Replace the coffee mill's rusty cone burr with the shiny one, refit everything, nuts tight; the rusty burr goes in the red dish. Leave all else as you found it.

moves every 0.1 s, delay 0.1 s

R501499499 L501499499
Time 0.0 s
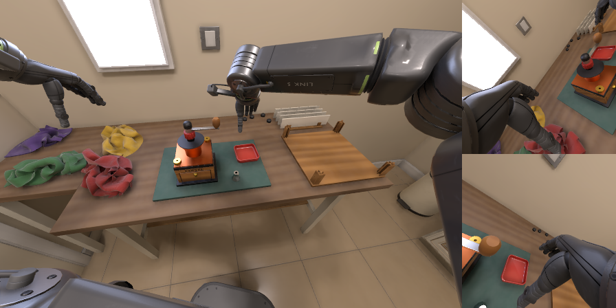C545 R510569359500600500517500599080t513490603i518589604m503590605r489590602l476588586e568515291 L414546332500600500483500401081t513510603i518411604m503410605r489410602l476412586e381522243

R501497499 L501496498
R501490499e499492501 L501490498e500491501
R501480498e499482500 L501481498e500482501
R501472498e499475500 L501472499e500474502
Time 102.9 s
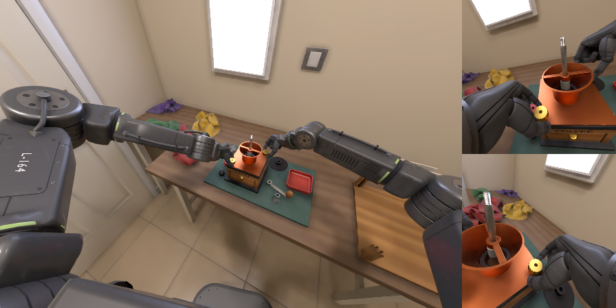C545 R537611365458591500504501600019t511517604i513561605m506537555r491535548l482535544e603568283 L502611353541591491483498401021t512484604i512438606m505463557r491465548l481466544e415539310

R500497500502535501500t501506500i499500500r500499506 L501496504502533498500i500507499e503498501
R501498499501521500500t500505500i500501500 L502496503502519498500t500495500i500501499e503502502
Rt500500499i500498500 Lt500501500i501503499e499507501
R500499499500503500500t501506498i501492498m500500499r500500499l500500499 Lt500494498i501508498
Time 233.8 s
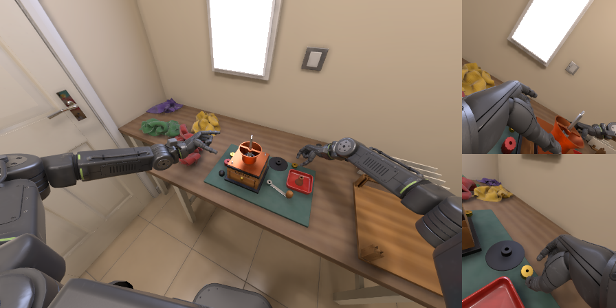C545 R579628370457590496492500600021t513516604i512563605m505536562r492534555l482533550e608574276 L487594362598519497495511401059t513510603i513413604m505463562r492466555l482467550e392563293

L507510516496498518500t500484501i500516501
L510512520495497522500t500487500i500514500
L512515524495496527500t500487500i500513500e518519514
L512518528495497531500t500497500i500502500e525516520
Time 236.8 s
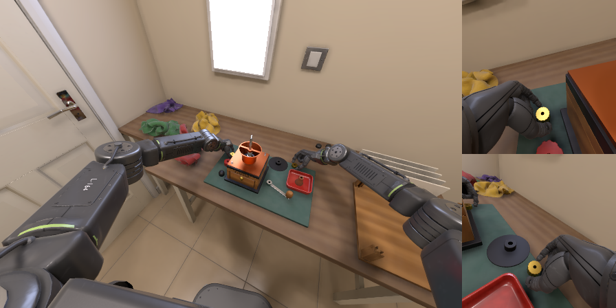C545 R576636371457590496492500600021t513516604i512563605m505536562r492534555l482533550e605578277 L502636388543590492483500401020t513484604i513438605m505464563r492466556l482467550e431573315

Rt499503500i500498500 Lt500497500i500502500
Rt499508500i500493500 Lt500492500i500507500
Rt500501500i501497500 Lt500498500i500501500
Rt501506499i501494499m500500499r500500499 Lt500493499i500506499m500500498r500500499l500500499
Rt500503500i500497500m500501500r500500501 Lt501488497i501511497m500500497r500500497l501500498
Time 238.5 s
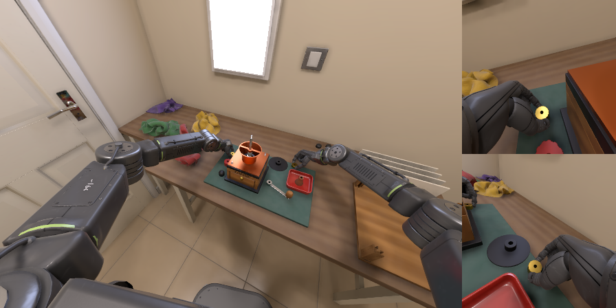C545 R576636371457590496492500600010t513524604i514555605m506537555r492534551l482533545e605578277 L502636388543590493483500401011t513476604i512444605m505463553r492466549l482467544e431573315

hold
Lt501487496r500499499l500499499
R499495498m500501499r499501499l500501499 L500495498
R499489498 L500489498
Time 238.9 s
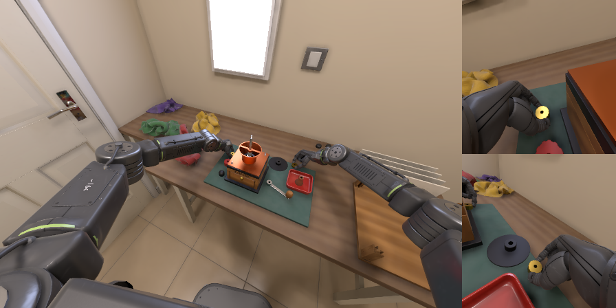C545 R576636371457590496492500600010t513524604i513555605m506537554r492534549l482534544e605578277 L502636388543590492483500401011t513476604i512444605m505462552r492465548l482466543e431573315

R500481499 L499481498
R500473499 L499474498500499500500
R499465499500497500500r500501499 L499465499500497500500
R496459498500495500500 L500458498500494500500e494477503
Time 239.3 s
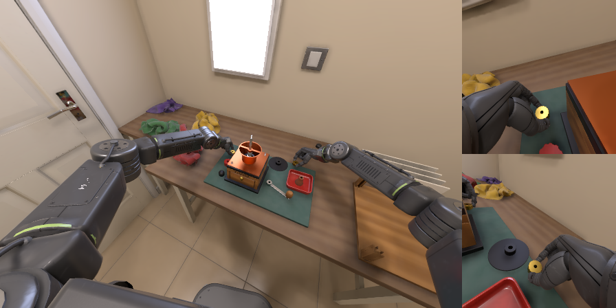C545 R576630371457590496492500600010t513524604i513555605m506538553r491534548l482535543e607574276 L501630388543590493484500401011t513476604i512444605m505462552r492465547l482465543e428569315

R485456496500492500500 L500448497500490500500
R471457494500490500500 L501443494500488500500
R456460491500489500500e498482507 L504444483500487499500
R447464490500489500500e495483509 L505452471500487499500
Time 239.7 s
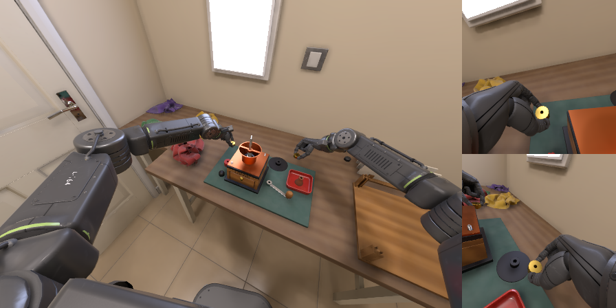C545 R570616369457590492482500598010t513524604i513555605m506538553r491535547l482535543e608568277 L502613387543590498495500400011t513476604i512444605m505462552r492465547l482465543e424560315

R445468489500489500500e492485512 L503469457500487500500
R448473489500490500500e490488513 L499485448500487500500
R453480492500491501500 L496497446500489500500
R457487495500493501500 L495501449500490500500e487500494
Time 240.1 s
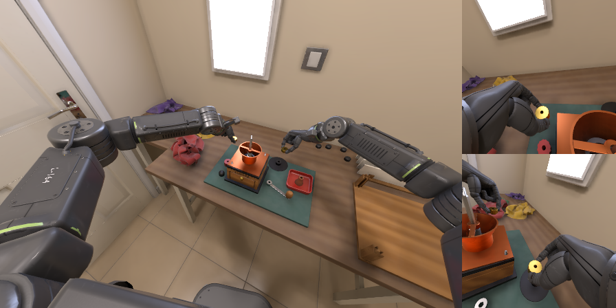C545 R552605366459590487470500596010t513524604i513555605m506538553r491535547l482535543e606563281 L503603373543590505511500401011t513476604i512444605m505462552r492465547l482465543e418556313

R464493498500494501500 L495502457499492500500
R470498499500495500500 L496502464499493500500
R477501500500496500500 L498502472499495500500
R483501500500497500500 L498501478
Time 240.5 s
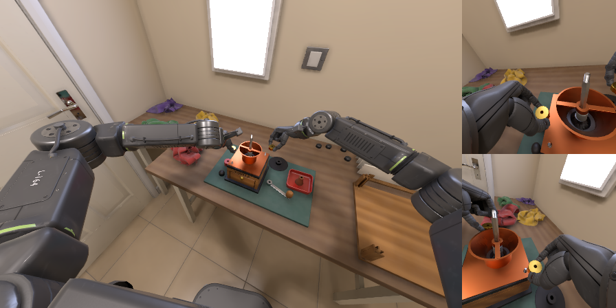C545 R540603365460590484463500593010t513524604i513555605m506538553r491535547l482535543e601563285 L501603359543590510521500402011t513476604i512444605m505462552r492465547l482465543e414556311

R490500500 L499501483500497501500
L499500486
L500500490
hold
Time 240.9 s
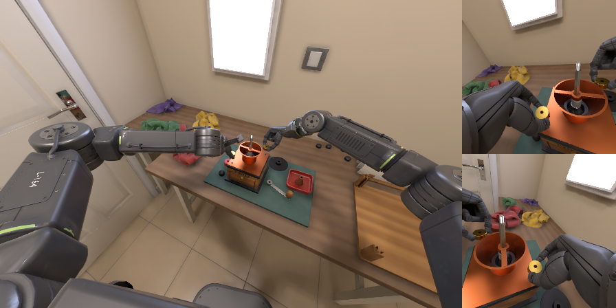C545 R537603366460590483462500592010t513524604i513555605m506538553r491535547l482535543e600563286 L501603354542590511525501403011t513476604i512444605m505462552r492465547l482465543e414557311

L500500497499500500500
hold
hold
hold
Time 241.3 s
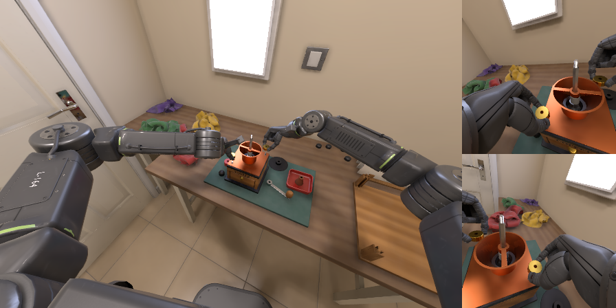C545 R537603366460590483462500592010t513524604i513555605m506538553r491535547l482535543e600563286 L501603353542590511525500403011t513476604i512444605m505462552r492465547l482465543e414557311

Lt500488497r499499499
hold
hold
hold
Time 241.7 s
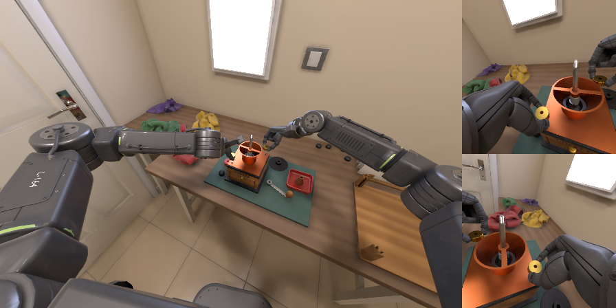C545 R537603366460590483462500592010t513524604i513555605m506538553r491535547l482535543e600563286 L501603353542590510525500403011t511477604i512444605m505462552r491464547l482465543e414557311

R500501498 L500501499t502487496
R500503498 L501503499
R501505499 L501505499
R501506499 L501506499
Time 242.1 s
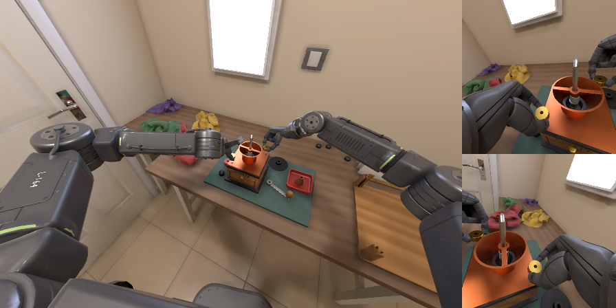C545 R537604366460590483462500592010t513524604i513555605m506538553r491535547l482535543e600564286 L501604353542590510525500403011t511477604i512444605m505462552r491464547l482465543e414557311

R501506499 L501506499
R501506499 L500506499
R501506499 L500506499t503488497
R500506498 L500506499
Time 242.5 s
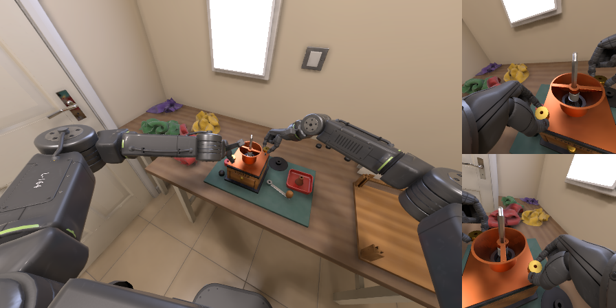C545 R537606366460590483462500592010t513524604i513555605m506538553r491535547l482535543e600565286 L501607353542590510525500403011t511477604i512444605m505462552r491464547l482465543e415559311

R500506498 L500506499
R500506498 L500506499
R500506499 L500506499
R500505499 L500505499e502499501
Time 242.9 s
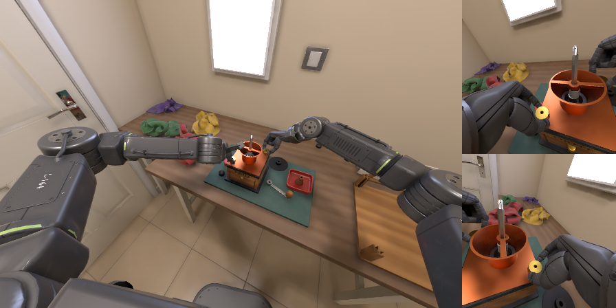C545 R537609366460590483462500592010t513524604i513555605m506538553r491535547l482535543e600566286 L501609353542590510525500403011t512477604i512444605m505462552r491464547l482465543e415560311

R500504499 L500503499
L500501499
hold
hold
R500500499500502500500 L500500499501501500500
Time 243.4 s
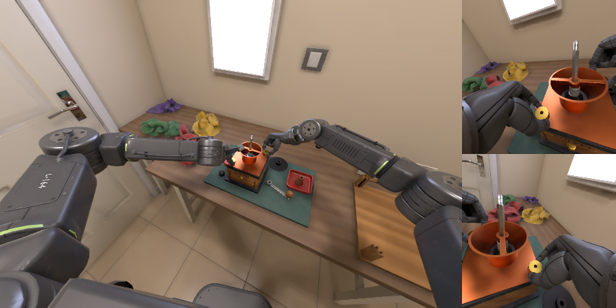C545 R537610366460590483462500592010t513524604i513555605m506538553r491535547l482535543e600567286 L501610353542590510525500403011t512477604i512444605m505462552r491464547l482465543e415560311

R500500499500506500500 L500500500501505500500
R500501498499521499500 L500500501500519500500
R500501496499536499500 L500500501500534500500
R500501495500546500500e510494493 L501500502500546500500
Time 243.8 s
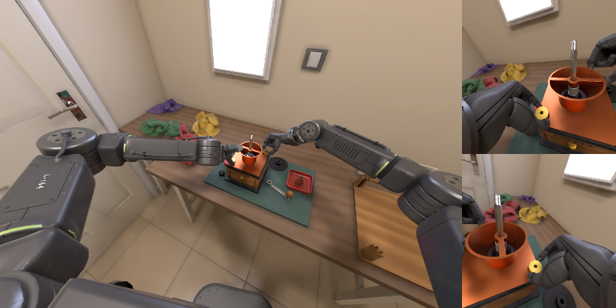C545 R537610366459590488475501597010t513524604i513555605m506538553r491535547l482535543e602564285 L501610354543590505513500401011t512477604i512444605m505462552r491464547l482465543e411559310

R500501495501550500500 L501500502500549500500
R500500497502545501500 L501499502500543499500
R500500498502536501500t501510497i502488496r500501500 L501499502501533499500t501489497i502512497
R500500499501518501500t500505499i500495499 L501499501501516499500t501495499i501505499e503491503
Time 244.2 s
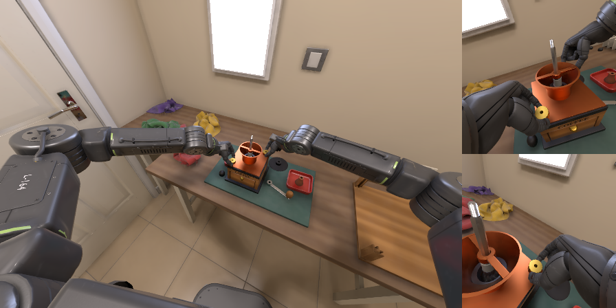C545 R537611365459590512528501596010t512524604i513555605m506538553r491535547l482535543e603566284 L502611354539590482460499408011t513477604i512444605m505462552r491464547l482465543e409554308

R500500500500499500500t500501500i500501500r500499500 L501500500500498499500t500500499i500499500
R500501500499478500500t501500500i499502500r500499500 L500500497500479500500t500501500
R501501501499461499500t501499500i500502500 L500501496500462501500i500498500
R501500502500451500500t500498500i500502500 L500499496500452500500t500502500i500498500
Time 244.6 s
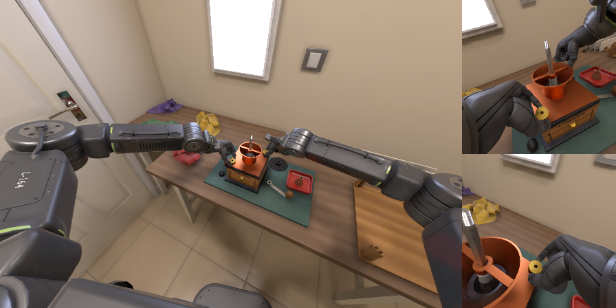C545 R537612365458590509524501597013t513522604i513557605m506538553r492535547l482535543e603565284 L501611353540590484464499407013t513478604i512442605m505462552r491464547l482465543e409555308

R501497504501447501500t500496500i501503500 L500497497501447499500t500503500i500497500e520515511
R500496505502446502500i501503500 L501497496502446499500t500504500i500497500m500500501r500500501l500500501e531509517
R499497504502447502500t500497500i500502500m500500501r500500501l500500501 L502498496501447500500m500501505r500501503e546490523
R497498501502451502500t500505500i499497500m500498509r500499508l500498507 L502499496501453500500t500496500i500504500m500501510r500502509l501502507e556462523
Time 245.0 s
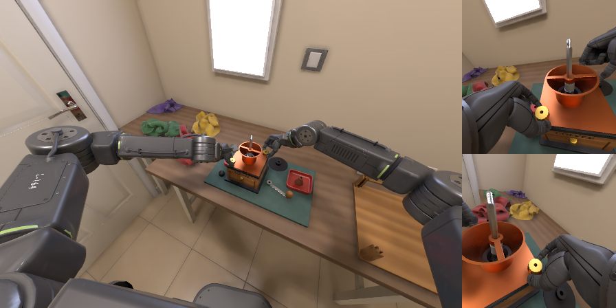C545 R538611366461590483464502593018t513519604i514561605m506538553r492535547l482535543e597567287 L501611353543590510524499403018t513482604i512439605m505463553r491464547l482465543e417557313

R496498499501460502500t500504500 L501499497501461501500i500504500e561443519
R497498498501472501500t500504500i500496500 L499498498501473501500r500501505e550446510
Rt500498500i500496500 L498497499501485501500t500497500i500499500e533463504
Ri500496500 Lt500497500e518478500
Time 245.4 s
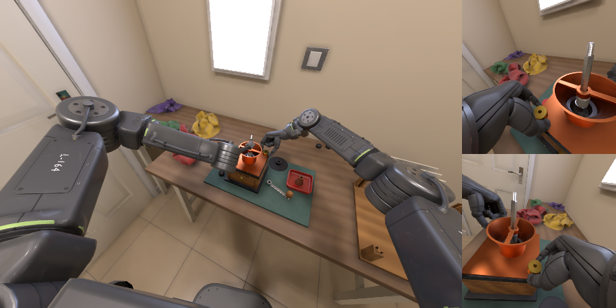C545 R537611366470590468427500568013t513521604i513558605m506536562r492534555l482533550e585569293 L502611353535590527562499422012t513477604i512442605m505464562r491466555l482467550e433541317

Rt500502500i500499500
R500499498500504500500t501508499i501494499m500501499r500500499l501500499 L499499500500504501500t500497499i501505499e501490498
R500499498500512500500t501513497i502489497m500500498r500500497l501500498 L499499500500512501500t500491498i501511498m500500498r500500498l500500498e490496497
R501499498500525499500t501512497i502488497m500500497 L498499500500524501500t501486496i502515496m500500497
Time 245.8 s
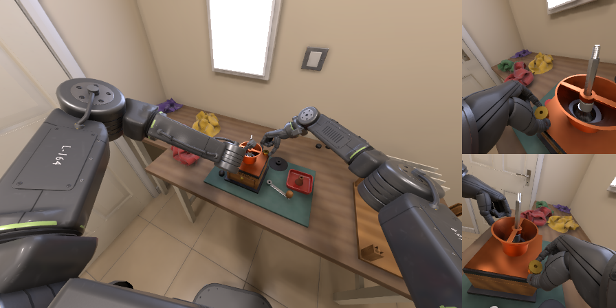C545 R537610366470590468427500568012t513522604i513556605m506536561r492534555l482533549e587568293 L502610353534590527562500422012t513477604i513443605m505463562r491466556l482467550e434537316

R502499497500539499500t501513496i502487496l501500498 L498499501500538500500r500500497e458508490
R502499496500549499500m500500497r500500498l500500498 L498499502500547500500t501485496m500500497l501500498
R501499494501552501500t501514496i501488496r500500498 L498499502500551500500r500500498e454507484
R500500494501552502500t502515496i501487496m500500497r500500498l500500498e521489486 L498500502500552500500m500500497r500500498l501500498e463506485
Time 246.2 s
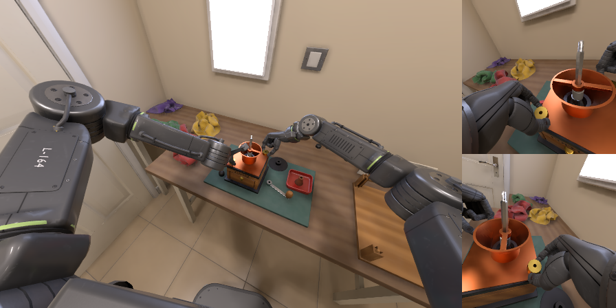C545 R537611366462591484465502594010t512523604i514555605m506536558r492534552l482533547e601565285 L502611353542590510524500403010t514476604i513445604m506463559r491466553l482467547e420539313

R499500494501551502500r500500498e509500493 L499500502500552500500r500500498l500500498e473505488
R499499496501549501500m500500497r500500498l500501498 L500500502500549499500e491493494
R499499497501541501500 L500499502501540498500t499487496i502513497m500500497r500500498l500500498e504487499
R500498499501528501500t502508498i501491497m500500499l500500499 L501498503502525498500t499492498i501509498m500500498l500500499
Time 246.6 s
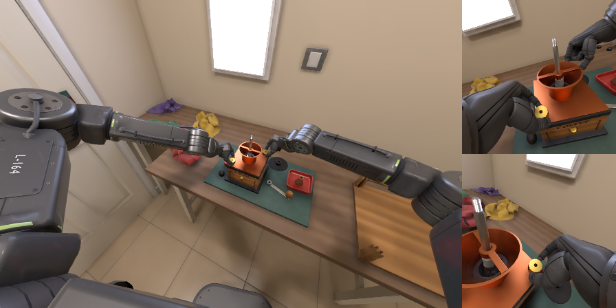C545 R537611365458590509523501597009t512524604i513556605m506536554r492534549l482534545e603565284 L501611353539590483465498406009t515475604i513443605m506463556r492467550l482467545e415537310

R500499500501509500500t501502500i500498500m500500501r500500501l500499501 L501498501501507499500t500499500i500503500m500500501r500500501l500500501
R501500501500489500500t501500500i500501500 L500500498500489500500t500501500i500499500
R500500501499469500500t500499500i500502500 L500500496500470500500i500498500r500500501
R501500502499455500500i500502500m500500501 L499500497501456500500t500501500i500498500
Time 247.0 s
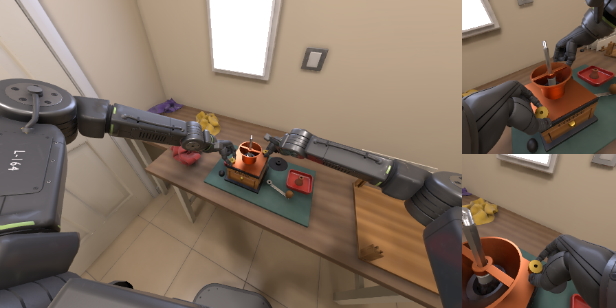C545 R537611365458590512529500596012t512522604i512557605m506536555r492533550l482533545e603565284 L501611353539590481459499409012t514477605i513443605m506463556r492467551l482467546e414539310

R501499503500449500500t500498500i501502500 L499497499502448499500t500503500i500498500e504529507
R500497504501447501500t500497500i501503500 L499496498502446499500t500504500i500497500
R499497504501447501500t500497500 L501497497502446499500e537506518
R498497503501448502500t501503500i499497500m499500507r500500505l501500505 L502499496501449499500t498496500i499502500m500500506r500500505l500500504e548496519
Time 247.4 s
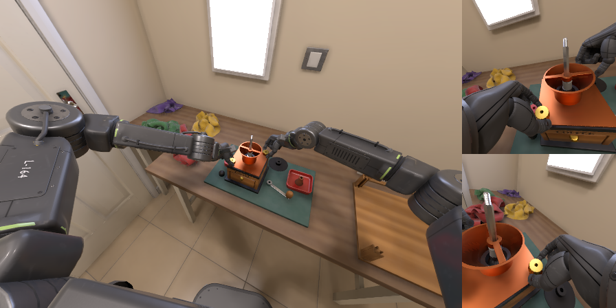C545 R537611366460591486471502596016t511520604i513561605m506536556r492534550l482533545e599566286 L501611353543590507517499401016t514480605i513439605m506463557r492467551l482467546e418547313

R497498500501455502500 L502500496501457500500i499504500e550485516
R497499499501465502500t501504500i500495500 L501499496501467501500t499495500i500504500e546480511
R497499498501479501500t500499500i500494500m500501502l500500501 L500499497500480501500t500500499i500504500e534482506
Rt501500500i500498500 Li500504500e520485502
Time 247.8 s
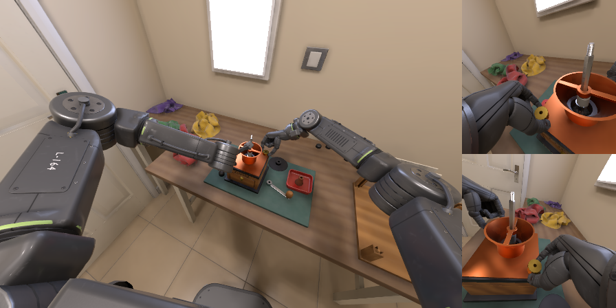C545 R537611366469590468429501570012t512522604i513558606m505536562r492533555l483533550e586568293 L501610353535590527561500420013t512478605i513442605m506464562r492467556l482467550e433541317

Rt501506499i501494498m500500499l500500499 Lt501497499i501502499
R500499498501501500500t501511498i502489497m500500497r500500498l500500498 L499499499500501501500t501491499i501505499m500500498r500499498l501500499e506490499
R500498498501509500500t501513497i502488496 L499499499500508501500m500500497r500500497l501500498e497493498
R501499498500518500500m500500497r500500497l501500498 L499499499500517500500i500505499
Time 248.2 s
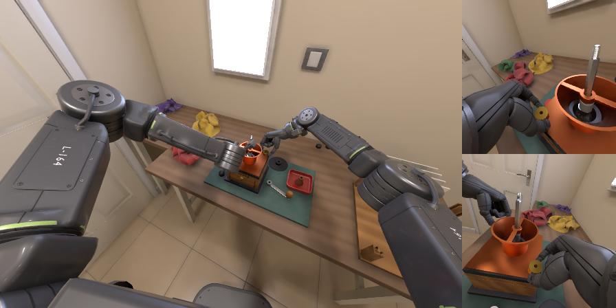C545 R537611366471590468426500567011t512522604i513555605m505536561r492534554l482533549e586568293 L502611353534590528564500423012t513478604i513443605m506463561r492466555l482467549e435537317

R502499497500533499500t502514496i501487496m500500497l501500498 L498500501500531500500m500500497r500500498l500500498e464506492
R502499497500544499500r500500498 L498500502500543500500t500491498i501507498m500500497r500500498l500500498e450512487
R502499495500551500500t502515496i502486496m500500497r500500498l500500498 L498499502500550500500t499490497i501509498r500500498
R501499494501552501500t501515496r500500498l500500498e527484483 L498499503500552500500t499488496i502510497m500500497r500500498l501499498
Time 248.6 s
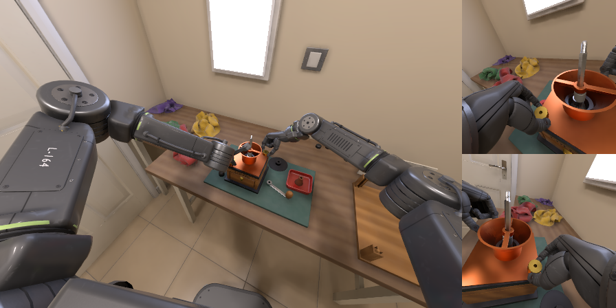C545 R537611366462591481458501591010t513523604i513555605m505537557r492533551l483533547e599565286 L502611353541590513531500405011t514477605i513444605m506463558r492467552l482467547e422540313

R500499494501552501500m500500497r500500498e515494489 L499500503500552500500t499486496i502512497r500500498e471502487
R499499495501551501500 L500500502500552500500t499485495i502513496m500500497r500500498l500500498e485497492
R499498497501545501500t501513496m500501498r500501498l500501498 L500499502501545499500r500500498l500500498e498490497
R499498498502536501500t501511497i501486496l500500499 L500498502501534498500t499487496i501511497e506487500
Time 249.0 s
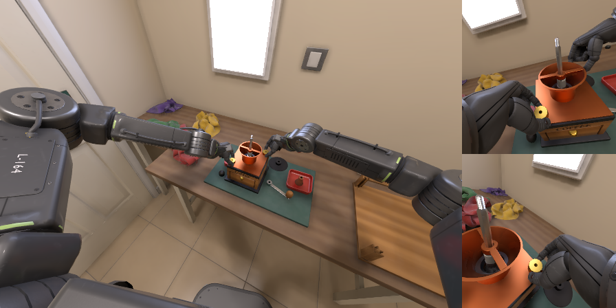C545 R537611365458591506517501599009t513524604i513556605m505537554r492533549l482533545e603564284 L502611353540591486471498404009t514475604i513444605m506463554r492467550l482466545e415538310

R500498499501523501500t501505499i501494499r499500500 L500497503502520498500t499495499i500506499l500499500
Rt501500500i500501500m500499501r500499501l500500501 L500498502501510498500t500501500i501500500m500500501r500500501l500500501
Rt501500500i501502500l500500501 Lt500501500i500499500
Rt501500500i500503500 Li501498500
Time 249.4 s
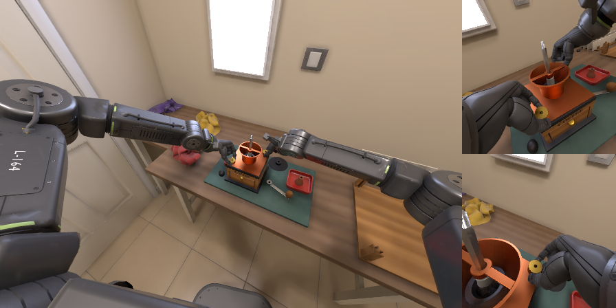C545 R537611365460590518541500591012t512522605i513557606m505537554r492533549l482533544e601565285 L502611354537590478448500414012t514479605i513444605m506463554r492467549l482466544e416536310

Rt501499500i500503500 Lt500501500i500497500
Rt501498500i500504500 Lt500502500i500496500
Rt501495500m500500504r500500503l500500501 Lt500502499i500498500
Rt501495500i499502500m500500505
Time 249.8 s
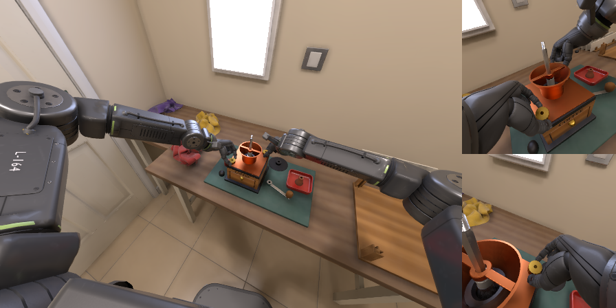C545 R537611365460590518542500591016t512520605i514561606m505536554r492533549l482533545e601565285 L502610354537590477448500415016t514481605i513440605m506463555r492467550l482466545e416537310

Rt500497500m500500505l500500503 Lt500502500i500499500m500500503r500500502l500500501
Rt500499500m500500504r500500502l500500503 Lt499502500m500500505r500500503l501501502
Rm500500503 Li499498500m500500505r500500503l501502502
Rr499501503l501499502 Lt499501500m500500504r500499503l500501502
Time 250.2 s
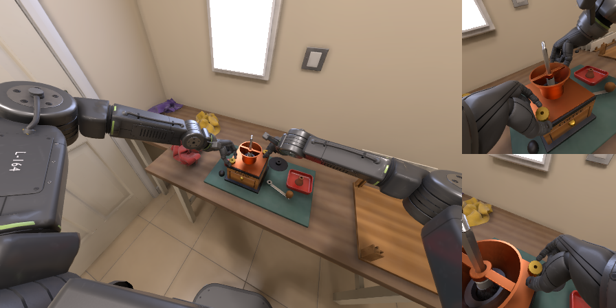C545 R537611365460590518542500591020t512516605i513562606m505536561r492533553l482533548e601565285 L502611354537590477448500415019t514483604i513439605m506464558r492467552l482467546e416536310

Rl501500502 Lr500499503
Lm500500502r500500502l500500501
Rr500500501 Ll500500501
Ll500500501
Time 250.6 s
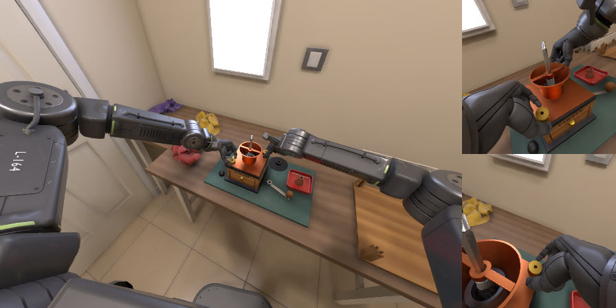C545 R537611365460590518542500591020t512516605i513562606m505536562r491534556l482533550e601565285 L502611354537590477448500415020t513483604i513438605m506464562r492466555l482468548e416536310

R500500499500498500500 L500499498500498500500l500500501
R500500499500492500500 L500500497500492501500l500500501e503494500
R501500499500482500500 L500500496500482501500
R501500500500467500500 L500500495500468501500
R501499501500455500500 L500499497501455500500l500499501
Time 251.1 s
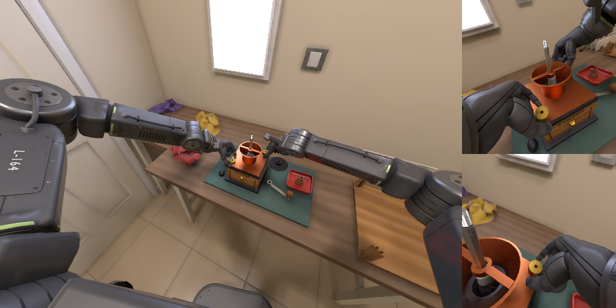C545 R537611365459590512529501596020t512516605i513562606m505536562r492534556l482533550e603564284 L501611353539590481459499409020t513483604i513438605m506464562r492467555l482468549e414538309

R501498503500448500500 L499497499502448499500
R500497505501447501500 L500496499503446498500
R499497505501447502500 L501497497502447499500e538507518
R497498503502448502500t500504500i500496500 L502499496501449499500t500498500i500501500e548494519
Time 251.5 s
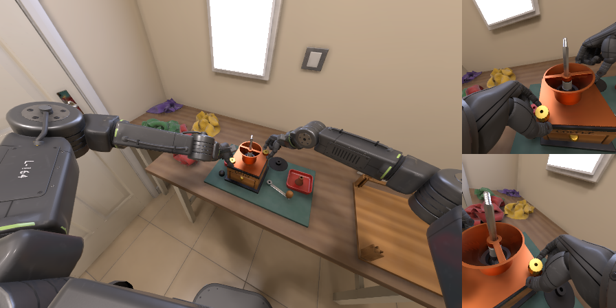C545 R538611366460591486471502596020t512516605i513562606m505536562r492534556l482533550e599566286 L501611353543590507517500401020t513483604i513438605m506464562r492467555l482467550e418547313

R496498500502455503500t500506500i500494500 L502499496501457500500t500496500i500504500e550482516
R496498498501465502500i500494500 L501499496501467500500t499496500e548480511
R498498498501479501500t500505500i500494500 L500499497500480501500t499496500i500504500e533481506
Rt500505500i500494500 Lt500497500i500504500e520484502
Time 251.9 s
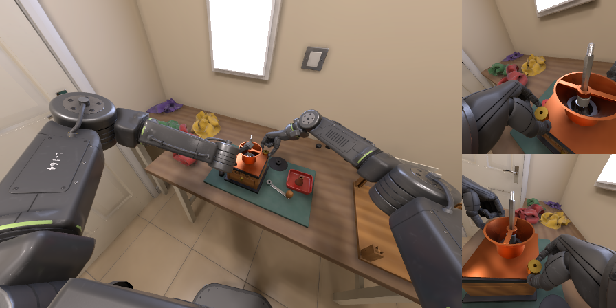C545 R537611366469590469429500570013t513521605i513557606m505536562r492534556l482533550e586568293 L501610353535590527561500421015t513480604i513441605m506464562r492467555l482467550e433541317

Rt500502499i500497499 Lt500497500i500499500e511488500
R500499498500501499500t500507498i501492497r500500499l500500499 L500500499500501501500t500497500
R500499498500509499500t501512496i502486495m500500498r500500497l500500498 L499500500500508501500t500499500e496493498
R501499498500518499500t501515496i503484495m500500497 L499499500500518500500t500496499i500506499
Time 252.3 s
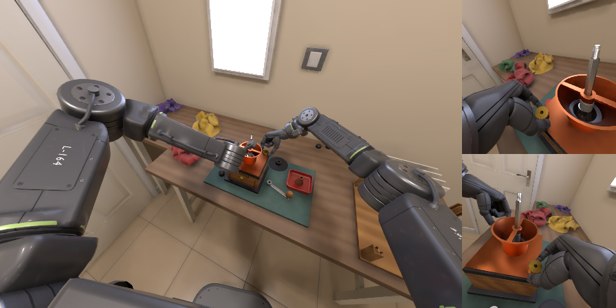C545 R537611366471590468426500567011t513522604i512555605m505536562r492534555l482533550e586568293 L501611353533590528564500423013t513477604i513441605m506464562r492467555l482467550e435538317

R502499497500533499500l501500498 L498499501500532500500t501490498i502512498m500500498r500500498l500500498e463503491
R502499496500544499500m500500497r500500498l501500498 L498499501500543500500t501486496i502515496m500500497l501500498e451512487
R502499495501551500500r500500498 L498499502500550500500r500500497
R501499494501552501500m500500497r500500498l500500498e527482483 L499499502500552500500t500486495i502513496m500500497l501500498
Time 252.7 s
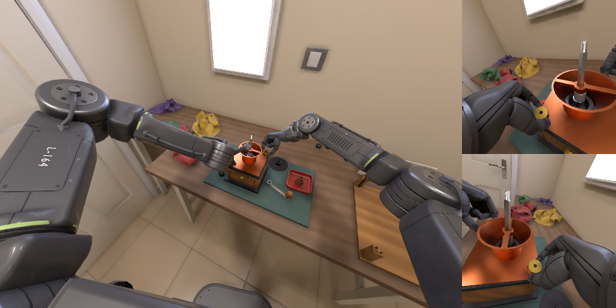C545 R537611366463591481458502591010t512523604i514554605m505536558r492533552l483533547e599565286 L502611353541590513531500405010t514476604i513444605m506463560r492467553l482467548e422539313

R500499494501552502500e515493489 L499499502500552500500r500500498e471502487
R499499494501551502500t502514496m500500497r500500498l500500498 L499500502500552500500t499486496m500500497r500500498l500500498e485497492
R500498496502545501500 L500499502500544499500t499487496r500500498l500500498e498490497
R499498497502535501500t503512497i501486496r500500498 L500498502501534498500t499489497i501513497m500500498e506487500
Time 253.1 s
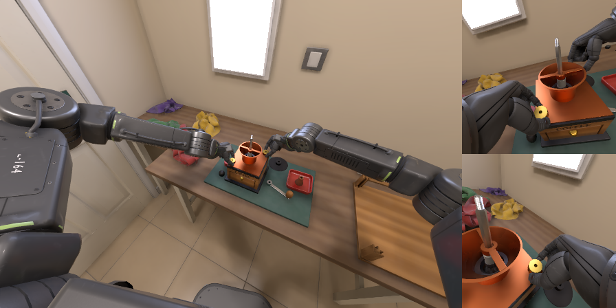C545 R537611365458590506517501599009t512524604i514555606m505536555r492533550l482533545e603563284 L502611353540591486470498404009t514475604i514444605m506463557r492467551l483467546e415538310

R500498499502518501500t501505499i500494499r500501500 L500498502502516498500t500495499i500506499m499500500l501500500
R500499500500499500500t500501500i500501500m500500501r500500501l500500501 L500498500501498498500t501500500i500500499m500500501r500500501l500500501
R500500500499478500500t500499500i501501500 L500500497500479500500t500500499i500498500
R500500501499461499500t500499500i500502500 L499500496500462500500t499500499i500498500
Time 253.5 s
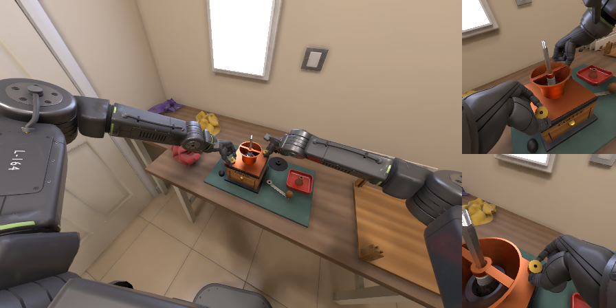C545 R537611365459590514534500594011t511522604i513556606m505536555r492533550l482533545e602564284 L501611353538590480455499410011t514477604i514443605m505463556r492467550l483467546e415537310

R501499502500451500500t500498500i500502500 L499499498501451500500t500502500i500498500
R501498504501449501500t500496500i501503500 L499497499502447499500t500503500i500498500
R500497504501448501500t500495500i500504499m500500504r500500502l500500501 L500496497502448499500t500503500e528512515
R499497503501448501500t501496500m500500505l500500502 L501498496502449499500t500503500i500500501m500500501r500500501l500500501e541500518
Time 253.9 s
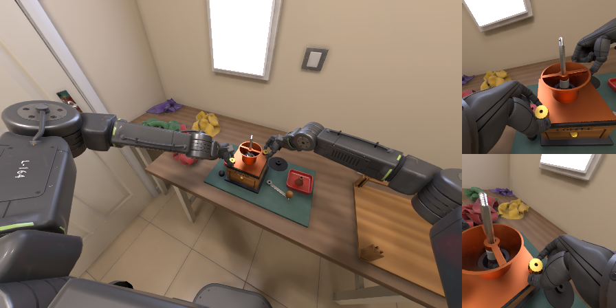C545 R538611366459591490480502598016t511519604i514560606m505536555r492533550l482533545e601564285 L501611353543590503508499400015t514479604i514440605m506463557r492467551l482467546e416547312

R497498501501451502500t501506500i499495500m500500506r500501505l500500504 L502499496501453500500t499497501i499503500m499500506r499499505l500500504e550490518
R496498499501459503500t501506500i499496500 L502500496501461500500t499497501i499504500e549481514
R496498499501471502500i499496500 L500499497501472501500i499505500e542479509
R497499498501484501500t501500500i500494500 L499499497500484501500t499496500i499505500r500500501e528482504
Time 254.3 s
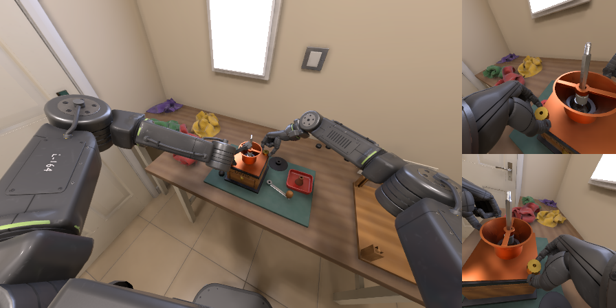C545 R537611366468590470432501573013t512521605i513558605m505536562r492534555l482533549e587568293 L502610353537590525557500418013t513478605i513442605m505464562r491466555l482467550e431542317

Ri500495500 Lt499500500i500505500e516486501
Rt500501500i500498500 Lt500496499i500504499
R500499498500504499500t500508498i501495498r500500499 L499499499500504500500t501491497i502509497m500500498r500500498l500500498e502490498
R501499497500512499500t501514497i502489497m500500498r500500497l501500498 L500500499500512500500t501485495i502514495m500500497e491495497
